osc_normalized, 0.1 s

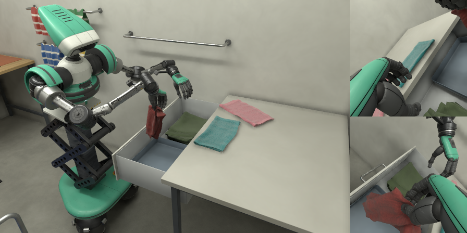R 532 53 338, 0 0 -100, -21 98 0, 0, tips 19 44 123, 20 61 126, 4 56 125, -12 52 121, -27 54 109. L 571 289 308, 31 -13 -94, -79 51 -33, 51, tips 15 -14 124, 21 -80 126, 4 -80 125, -13 -80 121, -27 -83 109. Base. Camera 1197 -952 976, -42 76 -50, 89 46 -4

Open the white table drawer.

[-0.002, 0.042, -0.033, 0.004, -0.003, 0.027, 1.00, 0.000, 0.000, 0.000, 0.000, 0.000, 0.000, 0.000, 0.000, 0.000, 0.000, 0.000, 0.000, 0.000, 0.000, 0.000, 0.038, 0.040, 0.015, 0.032, 0.044, -0.072, -0.11, 0.000, 0.000, 0.000, 0.000, -0.008, 0.000, 0.000, -0.006, 0.000, 0.000, -0.008, 0.000, 0.000, -0.006, 0.000, 0.000, 0.000, 0.000]
